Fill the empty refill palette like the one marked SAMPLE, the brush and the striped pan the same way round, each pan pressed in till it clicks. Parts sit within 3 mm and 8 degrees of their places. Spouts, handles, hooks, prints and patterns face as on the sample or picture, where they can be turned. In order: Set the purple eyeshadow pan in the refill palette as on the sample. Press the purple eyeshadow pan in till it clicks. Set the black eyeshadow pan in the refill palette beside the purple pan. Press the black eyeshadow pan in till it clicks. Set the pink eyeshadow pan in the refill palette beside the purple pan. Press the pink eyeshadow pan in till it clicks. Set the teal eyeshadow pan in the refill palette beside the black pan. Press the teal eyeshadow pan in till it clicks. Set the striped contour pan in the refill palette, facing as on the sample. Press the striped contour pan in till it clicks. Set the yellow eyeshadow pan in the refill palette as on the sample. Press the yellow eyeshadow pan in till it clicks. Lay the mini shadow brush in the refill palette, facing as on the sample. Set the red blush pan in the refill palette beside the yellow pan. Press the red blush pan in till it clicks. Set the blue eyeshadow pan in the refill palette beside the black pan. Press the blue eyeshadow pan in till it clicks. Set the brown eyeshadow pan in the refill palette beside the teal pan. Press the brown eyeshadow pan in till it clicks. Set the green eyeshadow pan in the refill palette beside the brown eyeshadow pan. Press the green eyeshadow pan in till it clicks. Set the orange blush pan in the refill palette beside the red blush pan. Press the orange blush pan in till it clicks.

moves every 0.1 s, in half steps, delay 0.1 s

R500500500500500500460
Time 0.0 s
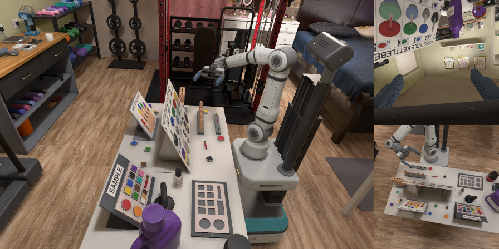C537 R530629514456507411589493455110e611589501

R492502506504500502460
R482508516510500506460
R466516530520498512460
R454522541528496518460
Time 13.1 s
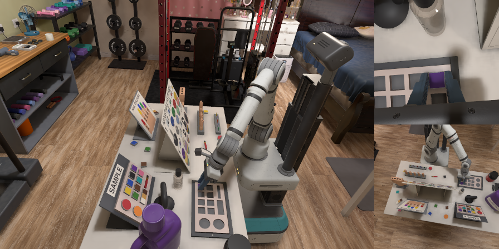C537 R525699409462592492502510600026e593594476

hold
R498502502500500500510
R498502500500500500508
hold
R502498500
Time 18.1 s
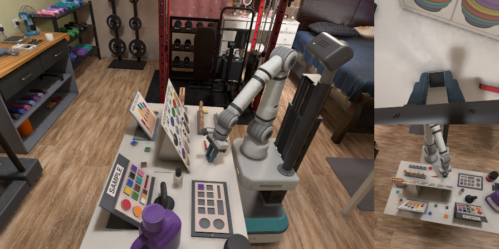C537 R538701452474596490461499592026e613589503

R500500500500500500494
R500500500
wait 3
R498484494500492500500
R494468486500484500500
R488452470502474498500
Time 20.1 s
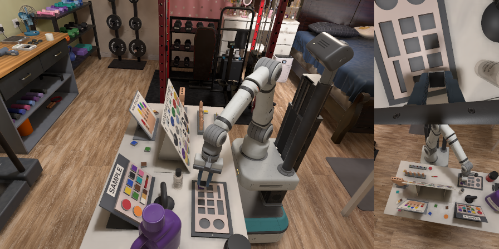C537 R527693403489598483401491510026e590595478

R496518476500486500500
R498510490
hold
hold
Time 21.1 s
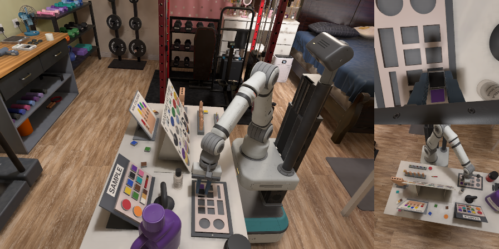C537 R526698399490598483401490502026e585597472

R504506492
R506506492
R506508494
hold
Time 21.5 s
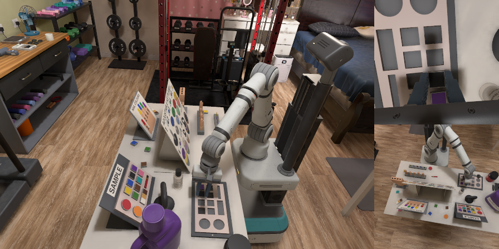C537 R526700397489598483401489502026e585598470

hold
hold
R500504498500500500510
R500504498500500500508
hold
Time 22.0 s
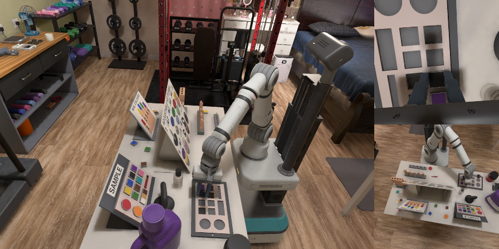C537 R526700397489598483401489502028e585598470

R500498500
R498492500
R492482500
R476484498
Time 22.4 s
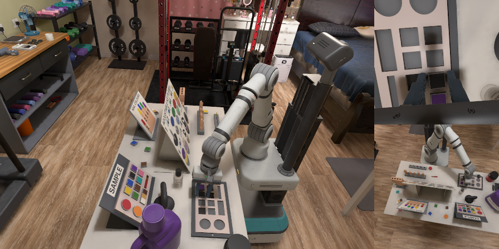C537 R526700397489598483401490502034e585598470

R460492494
R468504494
R488510498
R500514500
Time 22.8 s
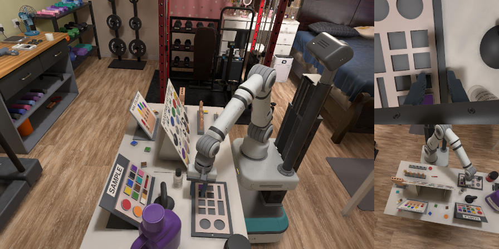C537 R520698396490598483401490502034e582599469

R500518500
R500522500
R500526500
R500526500
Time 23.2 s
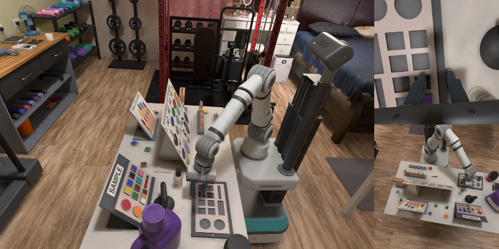C537 R520699396490598483401490502034e582600468

hold
hold
R500508500
R500488502
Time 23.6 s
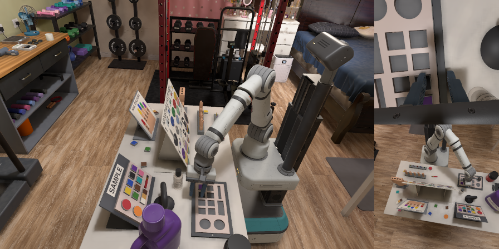C537 R520699396490598483400490502034e581600468

R500458506500500502500
R502426512498500502506
R500404522
R496394530
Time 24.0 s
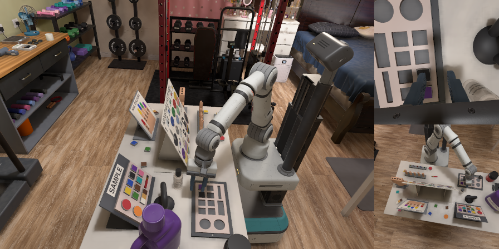C537 R521689398490598483401490502034e584598471

R490392540
R485396546
R481400554
R479404562498500498500
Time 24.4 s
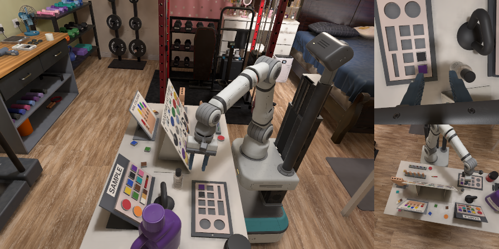C537 R518667407489598482401490502040e590594480

R475410568
R471416572498500498500
R469424576498500498500
R467428582496500500500
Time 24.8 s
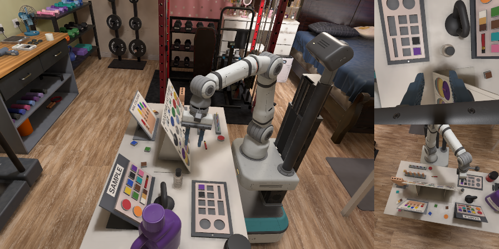C537 R513649421491598481400491502040e593592487

R465432584496500500500
R463436586
R461444590498498498500
R459448595496498498500
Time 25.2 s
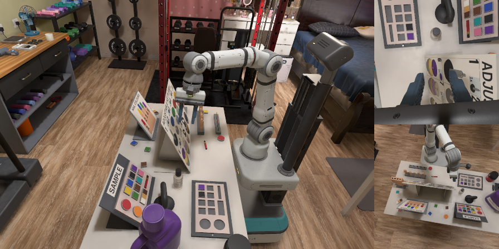C537 R505635439491597478400491502040e593591492

R459452597
R459458597496500498500
R457464599
R455468603496500498500
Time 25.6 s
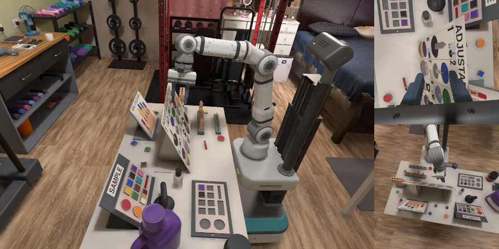C537 R496625461493596475400493501040e588592496

R455474603
R455480603496500500500
R455486603496500500500
R455492605496500498500
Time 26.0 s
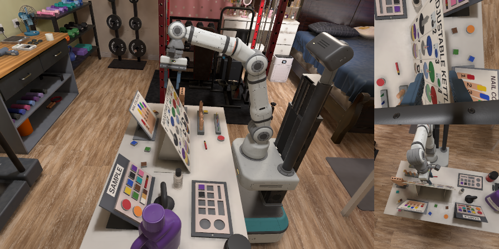C537 R488620480494596472400494501040e581594499

R455500605496500498500
R453508605496500498500
R455516603494500500500
R453524603494500498500
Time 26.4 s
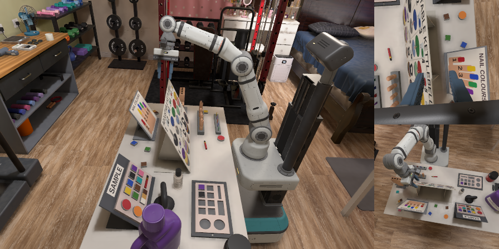C537 R477621504495595468400495501040e565601509

R455532599
R453542595496498498500
R455552589496498500500
R457562585494500500500
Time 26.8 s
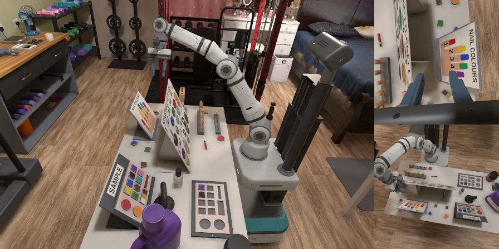C537 R469628522497594465400497501040e555608517

R457574577496500498500
R459582569496500498500
R457590559496500498500
R461592546494500500500
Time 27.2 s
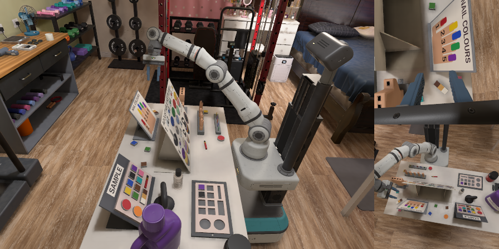C537 R460644537498592462400498501040e545619527

R460598538
R460602528496500500500
R460606520496500498500
R460606514496500498500
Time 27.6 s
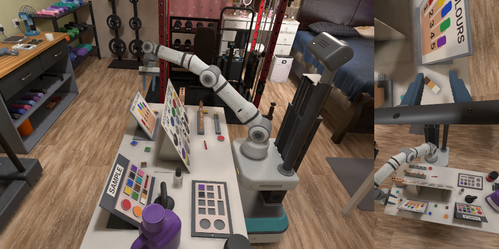C537 R452664544498591458400498500040e538628532

R462600508496500500500
R464590502
R470578500498500500500
R476564498
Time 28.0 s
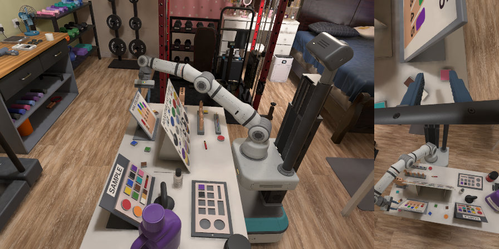C537 R445684546499590456400499500040e531639535

R482544498
R488528496
R494512498498502500500
hold
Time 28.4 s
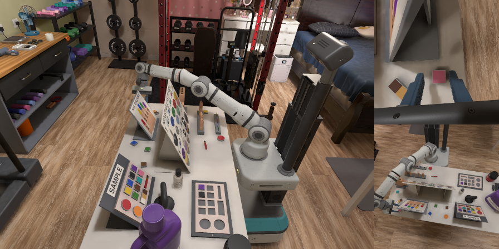C537 R441693545499590456400499500040e528646536

R500500500500500500500
hold
R500502498
R500510498500504500500
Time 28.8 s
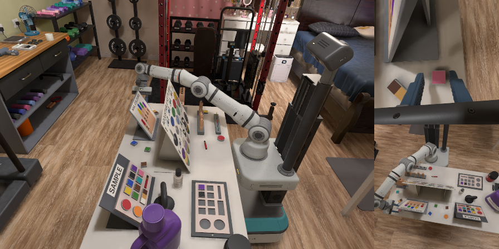C537 R441693545499589455400499501040e527646536

R500522494500508500500
R500530492500508500500
R500530494500506500500
R498524498
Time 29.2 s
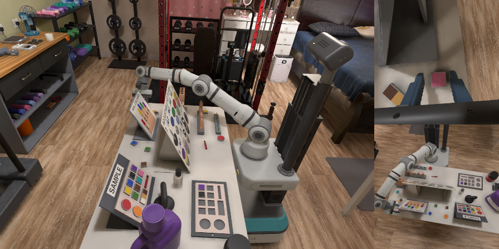C537 R441698544497589455400499505040e529644535

R500516500500502500481
R500508500
R498500500
hold
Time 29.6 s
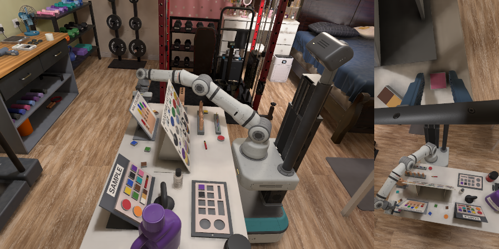C537 R441701544497589455400499506031e529643535

R498500500
hold
hold
R502484502500504500494
R506466506500508500500
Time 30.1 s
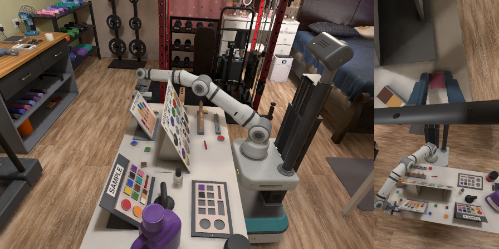C537 R441701544497589455400499506026e528644535

R512440512502514502500
R518424514502518502500
R522404514502524500500
R526392514502528500500
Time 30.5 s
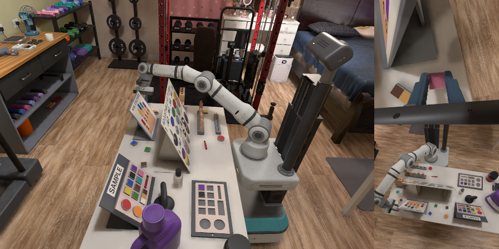C537 R443688546491590457402498517026e535634535

R530386510502532500500
R534384506502534502500
R534388498502534502500
R538390492504534500500
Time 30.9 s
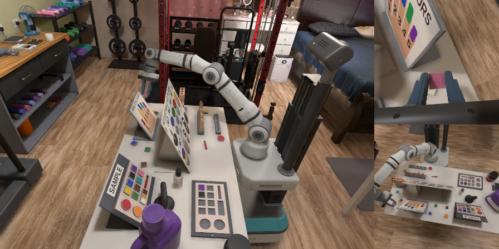C537 R449665548481590461408497540026e546619531

R542392481504536500500
R546394473504536500500
R550400465504536500500
R553408455502538500500
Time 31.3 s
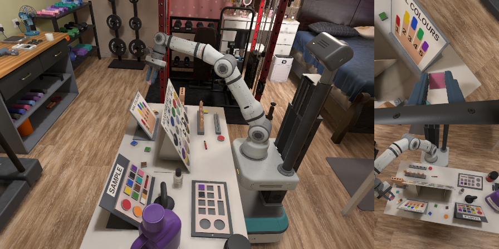C537 R457645545472591469419496559026e556609526

R557420443502538498500
R561430433504536498500
R561446423504536498500
R565458415504538498500
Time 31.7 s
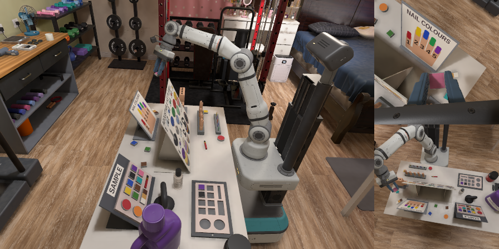C537 R468628534466592479438494578026e573598515

R565474409502536498500
R563488405502536498500
R563502403502536500500
R561510403502536498500
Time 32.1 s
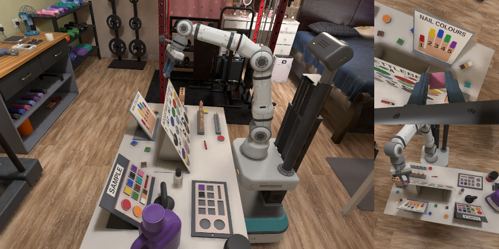C537 R483623513462592493464493593026e597590503

R559520403502534498500
R555530405502532498500
R555536405502530498500
R555542405500528498500
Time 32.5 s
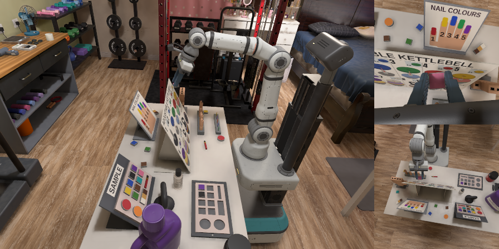C537 R493626495462592503484491598026e607590501

R551548407500524498500
R551552409500518498500
R549556409498510498500
R547562409
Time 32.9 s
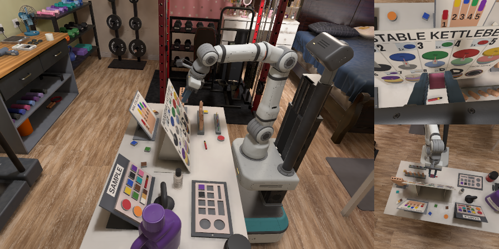C537 R504636476464593510501489599026e613589502

R547564411
R545566413500500500500
R543568413
R543572413
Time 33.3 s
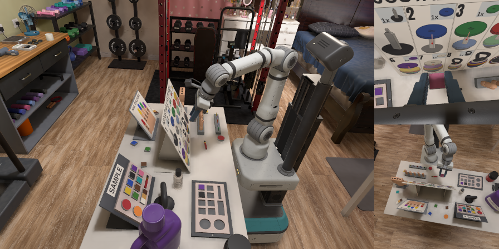C537 R514649458464593510502490599026e613589503

R541574415
R541576417
R537578420
R537578420
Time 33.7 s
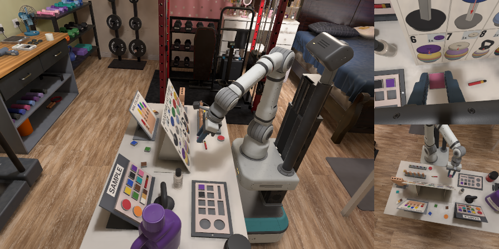C537 R522664440464593510502490599026e608590498

R535580420
R535580422
R531576426
R527570432
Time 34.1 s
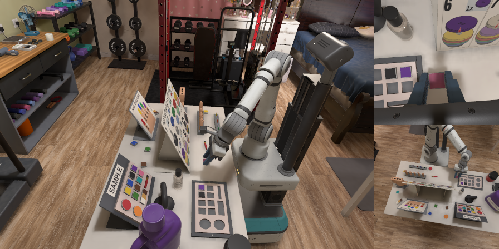C537 R530681424464593510502490599026e601591488

R523560442
R517550452
R512534466
R508522478
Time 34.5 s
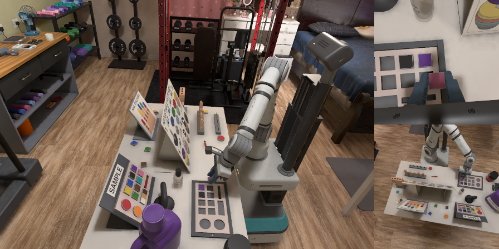C537 R535694411464593510502490599026e597594476

R504510490
R502502496500500502500
hold
hold
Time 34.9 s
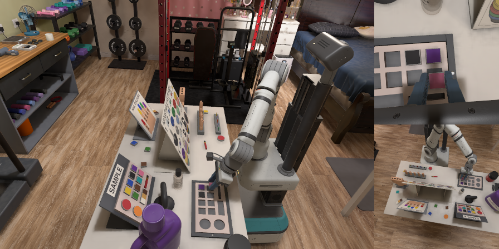C537 R536697408464593510502490600026e596595473

R494504500500500498500
R490510500
R488512500500500498500
R490510500
